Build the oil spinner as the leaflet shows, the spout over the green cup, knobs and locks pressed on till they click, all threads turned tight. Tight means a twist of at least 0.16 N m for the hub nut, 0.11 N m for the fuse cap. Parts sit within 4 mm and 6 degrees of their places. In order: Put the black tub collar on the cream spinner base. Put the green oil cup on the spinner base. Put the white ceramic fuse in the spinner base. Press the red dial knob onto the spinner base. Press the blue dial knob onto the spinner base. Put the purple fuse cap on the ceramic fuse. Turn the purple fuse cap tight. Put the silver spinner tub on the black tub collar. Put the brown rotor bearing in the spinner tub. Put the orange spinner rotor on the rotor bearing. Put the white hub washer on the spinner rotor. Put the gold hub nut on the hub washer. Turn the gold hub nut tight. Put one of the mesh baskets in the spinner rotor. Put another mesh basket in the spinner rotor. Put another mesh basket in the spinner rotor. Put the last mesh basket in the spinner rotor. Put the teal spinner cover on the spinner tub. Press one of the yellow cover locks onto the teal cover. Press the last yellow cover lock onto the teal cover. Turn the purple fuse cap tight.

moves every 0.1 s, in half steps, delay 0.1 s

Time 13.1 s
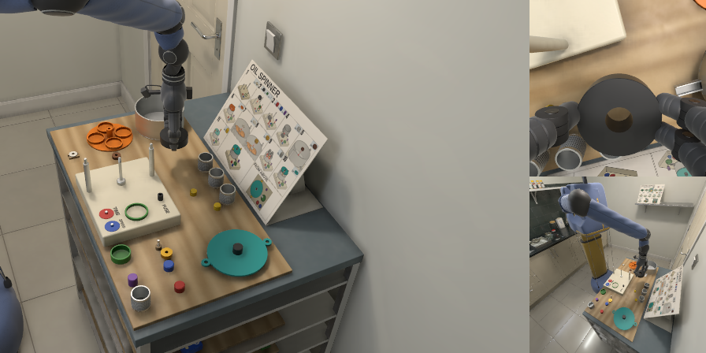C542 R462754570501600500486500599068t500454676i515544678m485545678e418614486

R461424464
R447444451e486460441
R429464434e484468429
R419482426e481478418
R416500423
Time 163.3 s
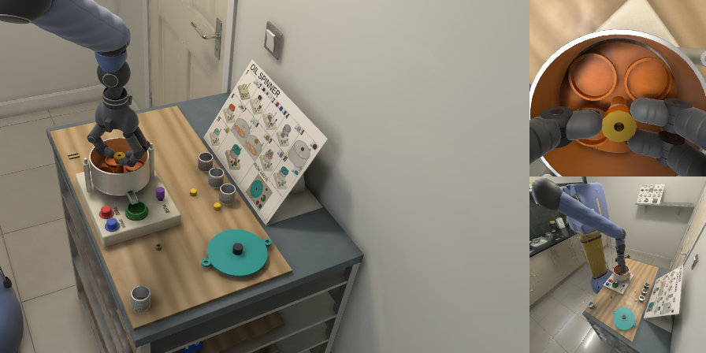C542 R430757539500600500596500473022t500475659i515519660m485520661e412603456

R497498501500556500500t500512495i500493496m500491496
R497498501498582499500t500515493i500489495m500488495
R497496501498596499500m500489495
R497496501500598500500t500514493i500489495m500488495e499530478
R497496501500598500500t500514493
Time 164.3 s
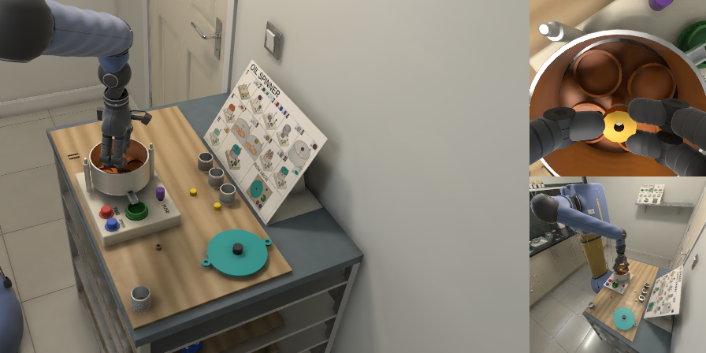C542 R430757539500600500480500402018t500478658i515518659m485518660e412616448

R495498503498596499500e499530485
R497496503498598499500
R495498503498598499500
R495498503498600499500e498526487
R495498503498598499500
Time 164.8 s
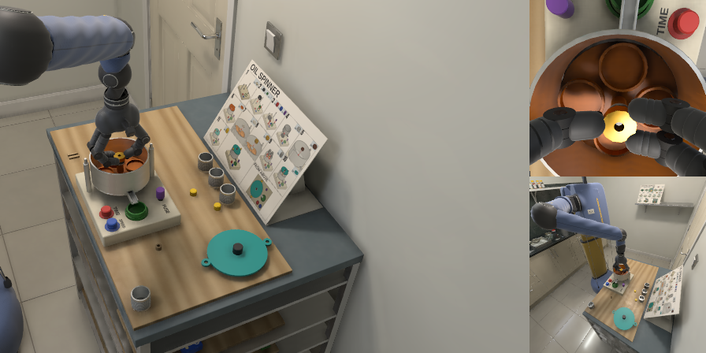C542 R430757539500600500410500456018t500478658i515518659m485518660e411624444

R497498503498598499500
R497498503498598499500e497530489
R497498503501598498500
R496496505500598500500
R496498505498596499500
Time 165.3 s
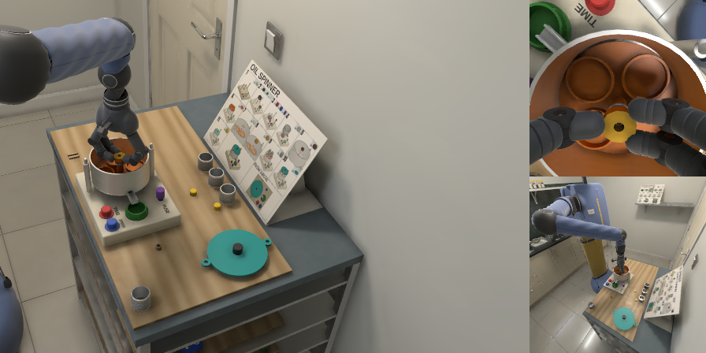C542 R430757539500600500410500544017t500478658i515518659m485518660e410631441

R496498505498598499500e500520500
R498496506498598499500
R499498504500598500500
R499498504500598500500e496524492
R499498504500598500500
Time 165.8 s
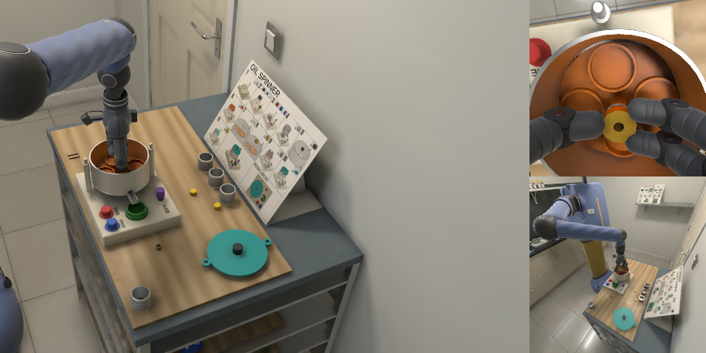C542 R430757539500600500480500598017t500478658i515518659m485518660e410637439

R499498504498600499500
R499498504498598499500e498520499
R499498504500598500500
R499498504500598500500
R499498502500598500500e497522497
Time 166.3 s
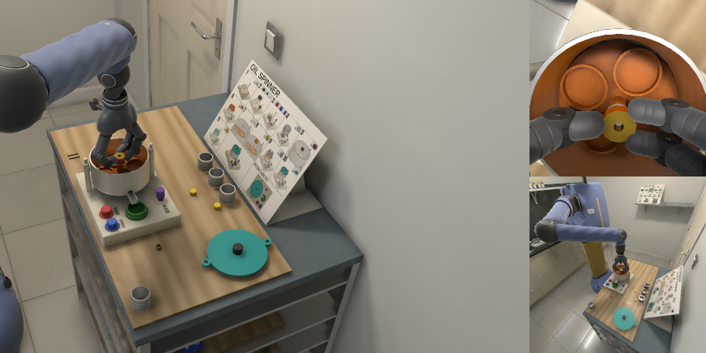C542 R430757539500600500565500576017t500478658i515517659m485518660e409642438

R499498502498598499500
R499498502498596499500
R499498502500566500500e498512499
R499498502500526500500
hold
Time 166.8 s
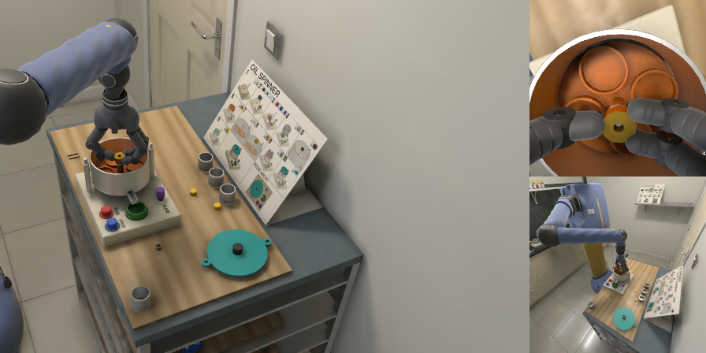C542 R430758539500600500600500504017t500478658i515517659m485518660e408647437

R499498502500500500500
hold
Rt500512494i500491495m500490495
R499498502500494500500t500505498i500496498m500496498e499492496
R499498502500488500500t500499500i500501500m500501500e502484501
R497498501500478500500t500498500i500502500m500502500
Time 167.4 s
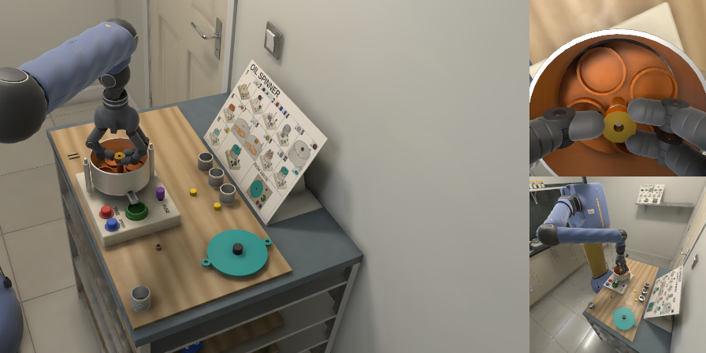C542 R430758539500600500600500503018t500477658i515518659m485518660e408646438

R497498501500466500500t500498500i500503500m500503500
R497498501500442500500t500497500i500503500m500504500e501486498
R497496501500418500500i500503500
R499494502500406500500
R497498501500402500500t500501500i500502500m500502500e502478501
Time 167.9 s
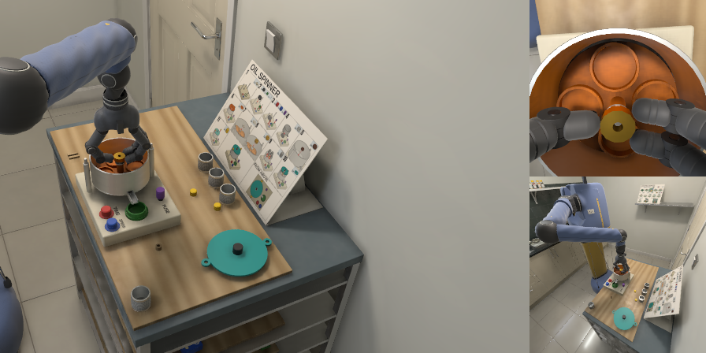C542 R430757539500600500589500545027t500473659i515522659m485522660e409642438

R497498501502402501500
R497496501500404500500i500502501
R497496501500404500500e503482505
R497496503500402500500
R499496504500402500500
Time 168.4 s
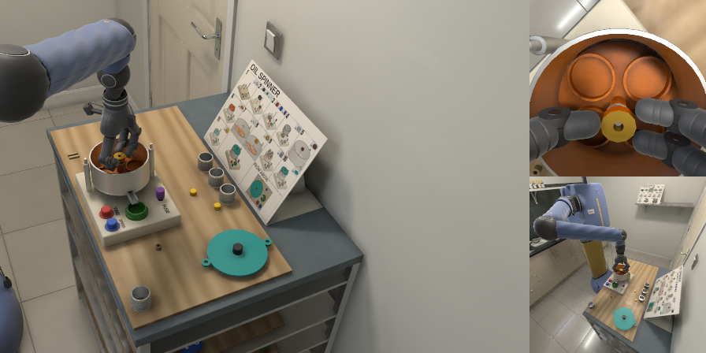C542 R430758539500600500520500598028t500474658i515524660m485524660e410636440

R497498501500402500500e504478506
R499498502500402500500
R499496502500402500500
R497498503500402500500e503478505
R497496501502402501500
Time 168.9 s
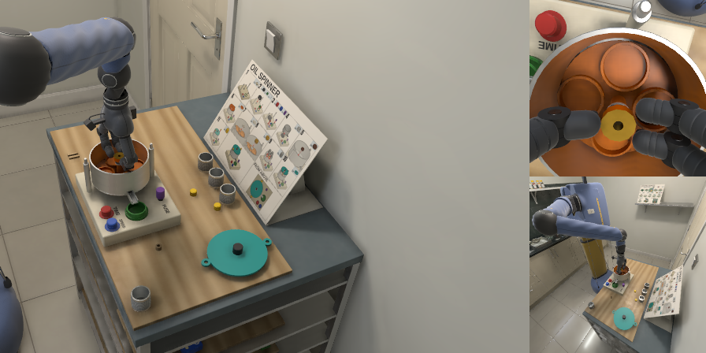C542 R430757539500600500435500576028t500474659i515524660m485524660e411630442

R497496501500402500500
R497498501500402500500e502478507
R499498504500402500500
R497496503500402500500e503474511
R497496503500404500500
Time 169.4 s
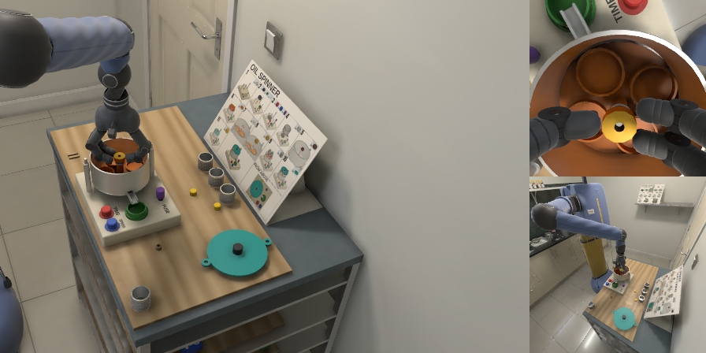C542 R431758539500600500400500495028t500474659i515524660m485524660e411624444

R497496501502404501500e501474511
R497498501502404501500
R497496503501404498500
R497496503500402500500e503476516
R497498503500402500500
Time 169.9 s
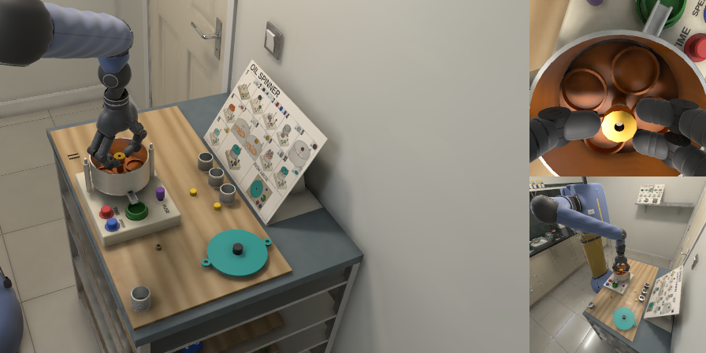C542 R430757539500600500442500419028t500474659i515524660m485524660e412616448

R499496502500402500500e501472515
R496498501500402500500
R497496501502400501500e500472519
R497498501502398501500
R497496501500398500500
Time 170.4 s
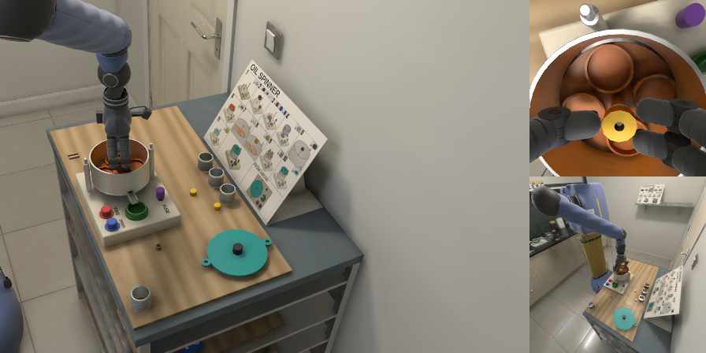C542 R430757539500600500529500404028t500474659i515524660m485524660e412608453

R497496501501398498500e499470521
R497498503500398500500
R497496501500402500500
R497496501500436500500
R497496501500476500500
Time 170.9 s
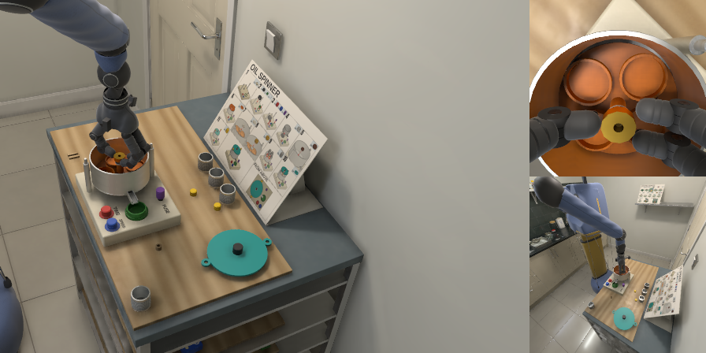C542 R430758539500600500594500467028t500474659i515524660m485524660e412600460

hold
hold
R497498501500502500500t500504500i500496500m500497500
R497498501500504500500t500505500i500495500m500495500
R499498502500506500500t500501500i500495500m500495500
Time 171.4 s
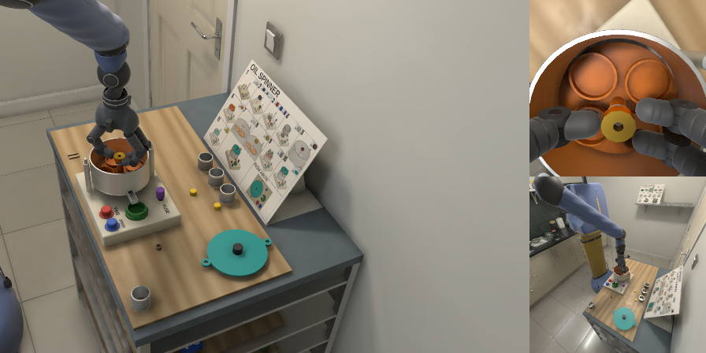C542 R430757539500600500597500477027t500475659i515524660m485524660e412599460

R499498502500510500500t500499500i500495500m500495500
R499498502500518500500i500495500m500501500
R497498503500530500500i500499500m500499500
R497498503500558500500t500506497i500497498m500495498e502552463
R497498501500586500500t500511495i500494496m500491496
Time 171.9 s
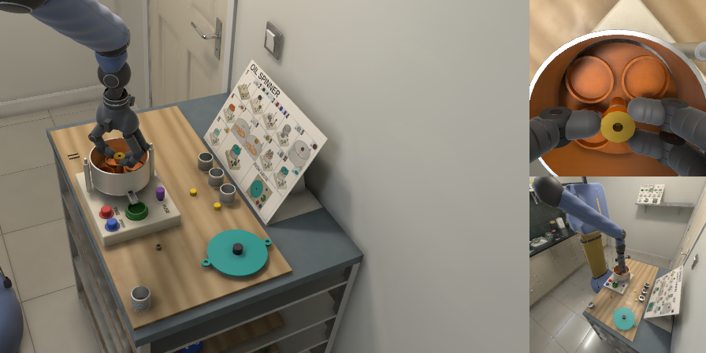C542 R430757539500600500593500463022t500474659i515518661m485520660e412600459

R498498499500598500500t500513494i500491495m500488494
R497498501498598499500t500513494i500490495m500488494
R496496501498600499500t500513493
R496496501498598499500e499534483
R496496501498596499500
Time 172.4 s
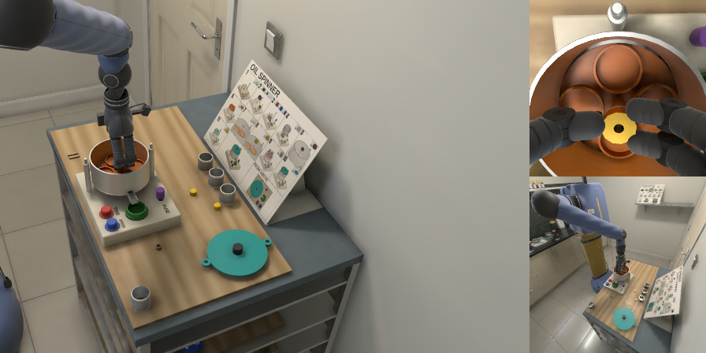C542 R431758539500600500532500405017t500478658i515516659m485519660e412613450

R496496501500598500500m500488494e498530482
R495496503501598498500
R495496503498598499500
R495496503498598499500e499528489
R495496503498598499500
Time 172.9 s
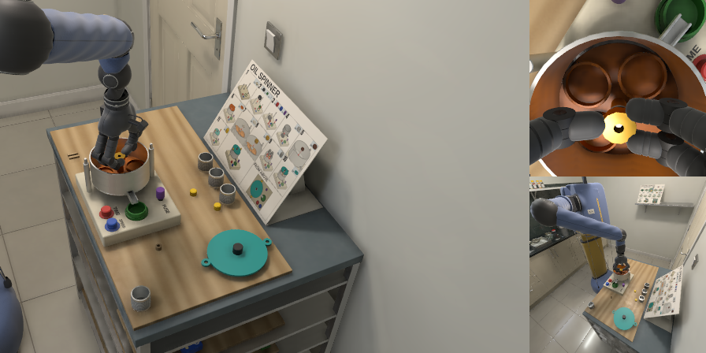C542 R431758539500600500445500416017t500478658i515516659m485519660e412620446

R495496503500598500500
R495496503500596500500e496526486
R494496504498594499500e499516496
R496496505498590499500e500510500
R496496505498592499500
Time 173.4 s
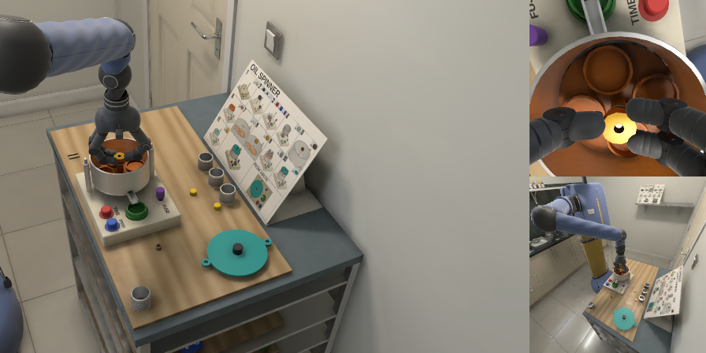C542 R431758539500600500400500490017t500478658i515516659m485519660e411626443

R496496505499596497500e498522493
R498496506501596498500
R498496506500598500500e497524491
R498496506500598500500
R498496506498598499500
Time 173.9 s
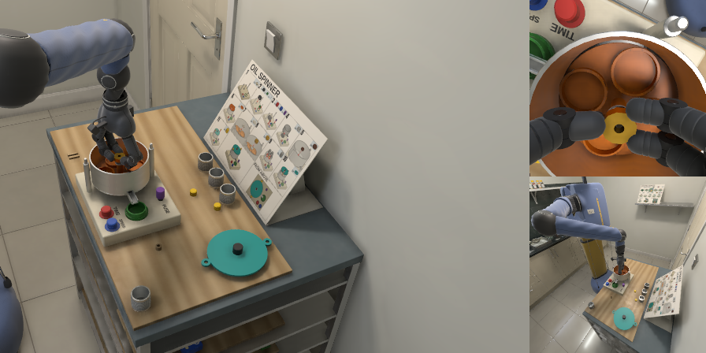C542 R430758538500600500430500571017t500478658i515516659m485519660e410631441

R499496504498598499500e499524497
R501496504500598500500
R501496504500598500500e497520495
R501496504500598500500
R501496504498598499500
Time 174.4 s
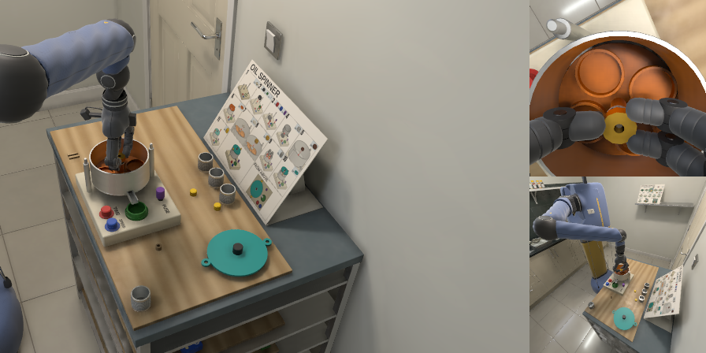C542 R430758539500600500513500599017t500478658i515516659m485519660e409638439

R501496503498596499500e498520499
R501498503500598500500
R501496503500598500500e495520490
R500496500500598500500
R500496500498598499500e498518499
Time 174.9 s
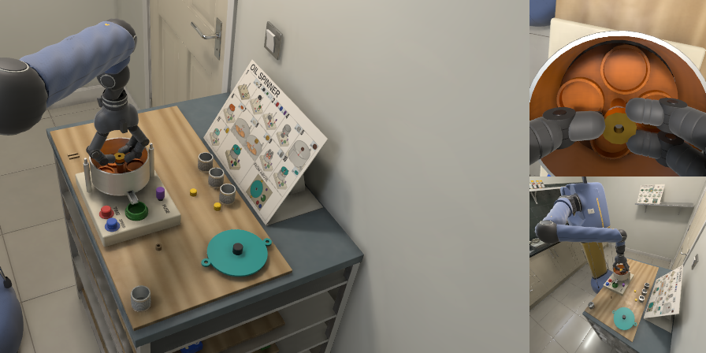C542 R430758539500600500586500551017t500478658i515516659m485519660e409643438

R500496500500570500500
R500496500500530500500
hold
hold
R497498501500500500500
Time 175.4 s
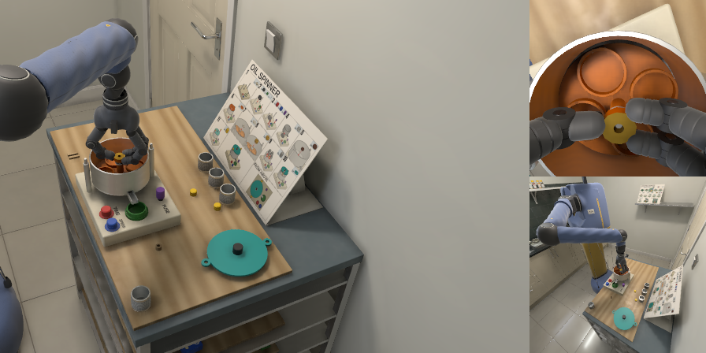C542 R430758539500600500600500503017t500478658i515516659m485519660e408646438

hold
hold
hold
R498496499500492500500t500509495i500494497m500490495e499490496
R499496497500484500500t500503498i500498499m500496498e501484498
R499496497500474500500t500499500i500501500m500501500
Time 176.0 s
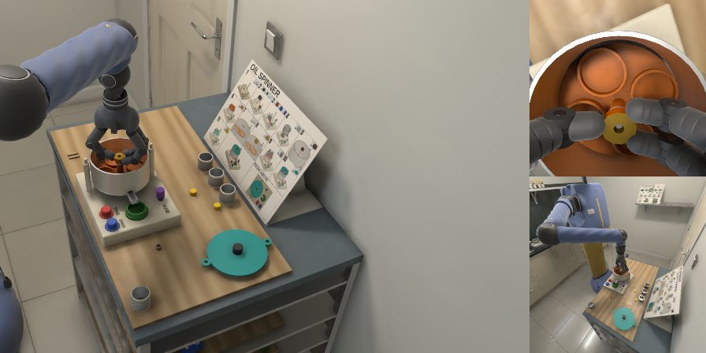C542 R430758539500600500600500505017t500478658i515516659m485519660e409645438

R498496499500462500500t500498500i500502500m500502500e501486498
R498498499500438500500t500497500i500503500m500503500
R498498499500414500500t500497500i500503500m500504500
R497498501502402501500e501480498
R499496504502402501500t500500499i500501499
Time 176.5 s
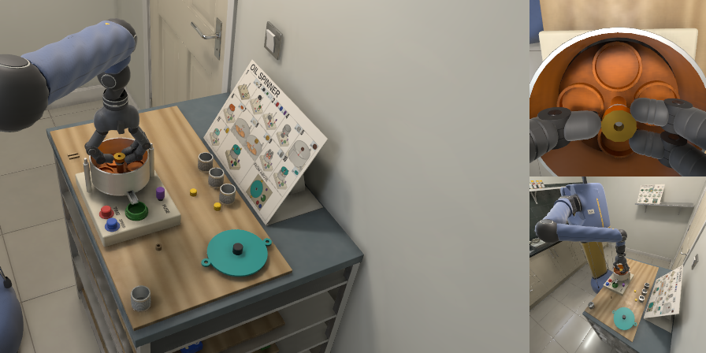C542 R430758539500600500587500549025t500474658i515520660m485522660e409641439

R499496504500404500500t500501500
R497496501500402500500i500502500e503482505
R497496501500404500500i500503501
R499496502500404500500t500500501
R497500501500402500500e504480506
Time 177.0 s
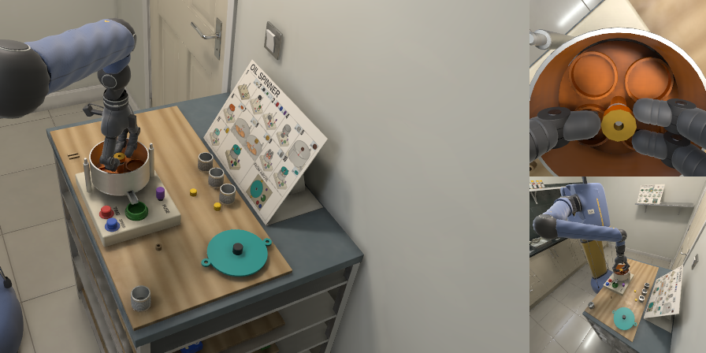C542 R430758539500600500515500599027t500474658i515523659m485524660e410635440

R499496504502402501500
R497496503502402501500e502474507
R497498501500402500500
R497496501501404498500
R497496501500404500500e502480507
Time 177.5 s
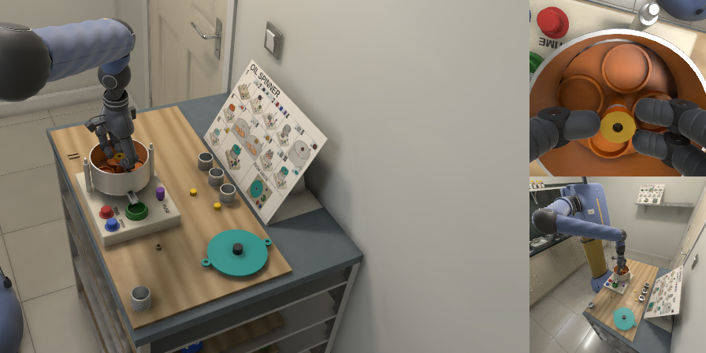C542 R430758539500600500431500572028t500474659i515524660m485524660e411629442

R497498501500404500500
R499496504500404500500e504474514
R497498503500404500500
R497496503500404500500e503474511
R497498501502404501500
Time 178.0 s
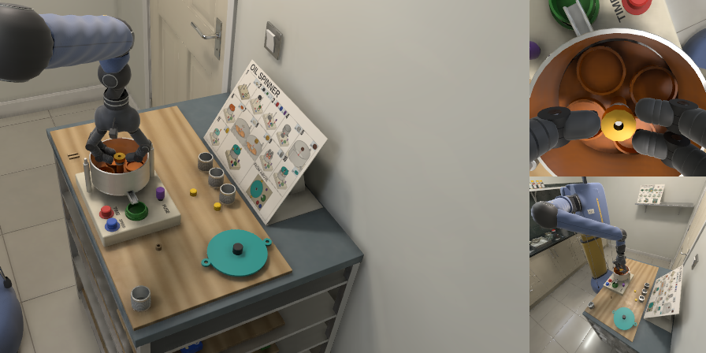C542 R430758539500600500400500491028t500474659i515524660m485524660e412622446

R497496501502402501500e501474511
R497496501500402500500
R497496503501400498500
R497498503500398500500e501474515
R497496501500398500500
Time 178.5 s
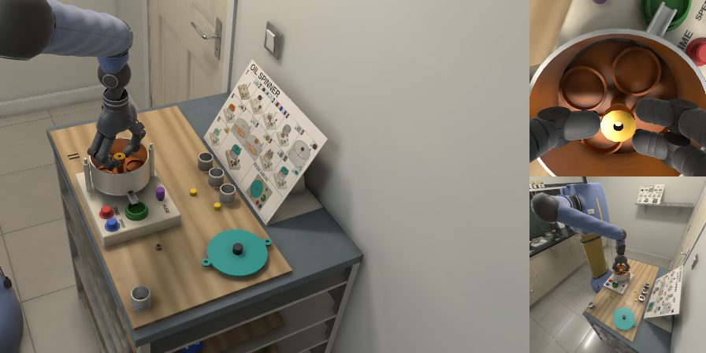C542 R430758539500600500446500416028t500474659i515524660m485524660e412614449

R497496501500400500500e501470517
R497496501502398501500
R497498501502398501500
R497498501500400500500e501472523
R497496501500400500500
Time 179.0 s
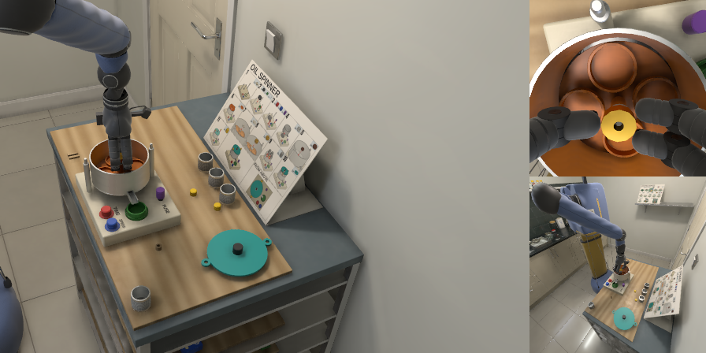C542 R430758539500600500538500407028t500474659i515524660m485524660e412606454

R499496504500398500500
R499496504502398501500e499470523
R497498501500414500500
R498496499501454498500
R496498501500486500500
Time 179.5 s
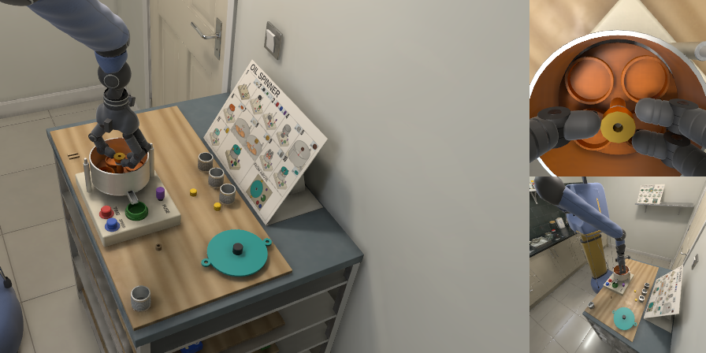C542 R430758539500600500596500472028t500474659i515524660m485524660e412597462

hold
hold
R499498502500502500500t500506500i500495500m500495500
R497498503500504500500
R497496503500506500500t500501500i500495500m500495500
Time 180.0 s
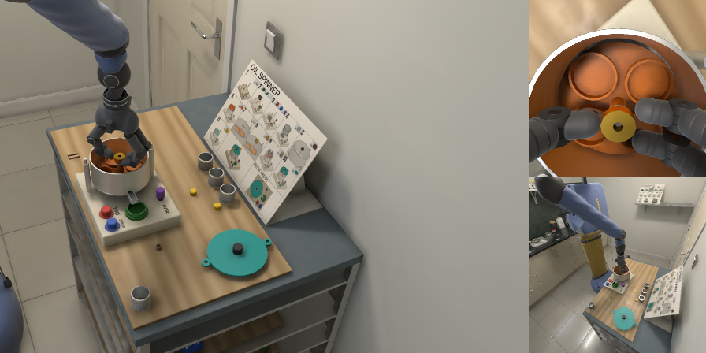C542 R430758539500600500597500477026t500475659i515523660m485523660e412597462

R499496502500510500500t500499499i500495500m500499500
R499498502500518500500t500502498i500498499m500497498e502524482
R497498501498530499500t500509495i500496497m500493496
R497498501498558499500t500512495i500494497m500492496
R497496501500586500500
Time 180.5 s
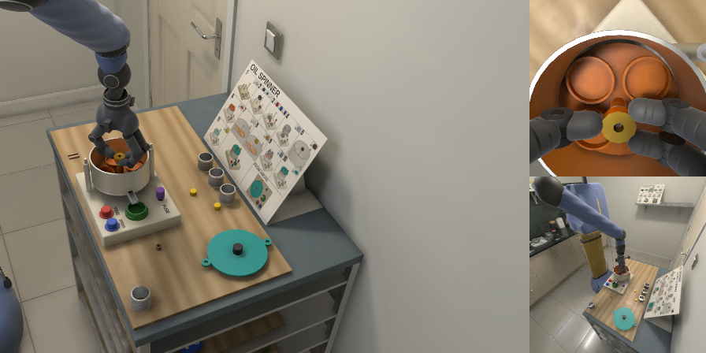C542 R430758539500600500593500463020t500477658i515518659m485519659e412600459

R497496501501600498500t500512495i500492497m500491497
R498496499498602499500t500513494i500491496m500489496
R497498501498602499500t500514493i500490495m500488495e501532479
R497498501500600500500
R497498501500600500500
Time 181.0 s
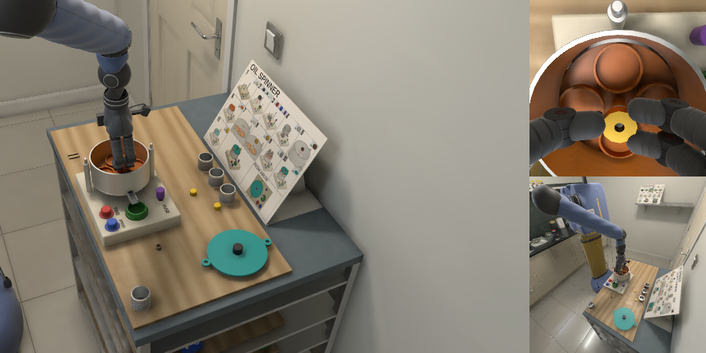C542 R430758539500600500532500405017t500478658i515517659m485519660e412609453

R496498501500598500500e499532483
R496498501498598499500
R496498501498598499500
R496498501500598500500
R495498503500596500500e498532482
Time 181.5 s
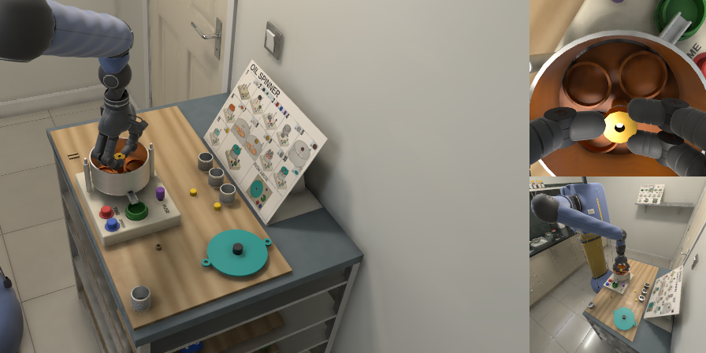C542 R431758539500600500444500417017t500478658i515517659m485519660e412617448

R495498503498596499500
R495498503498598499500
R495498503498598499500e498528487
R495498503500598500500
R494498504498598499500
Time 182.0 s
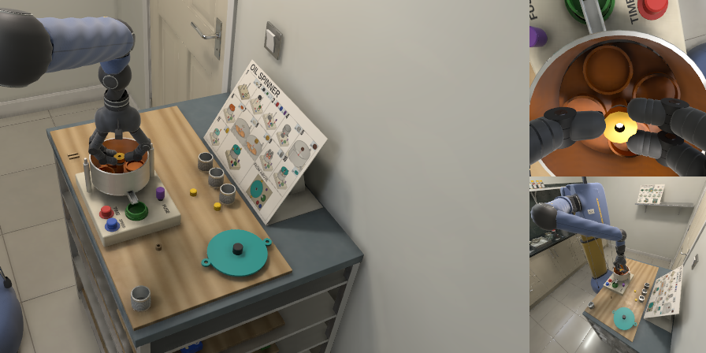C542 R431758539500600500400500493017t500478658i515517659m485519660e411624444

R496498505498598499500e499528491
R496498505500596500500
R496498505500598500500
R496498505498598499500e499524496
R498498506498598499500
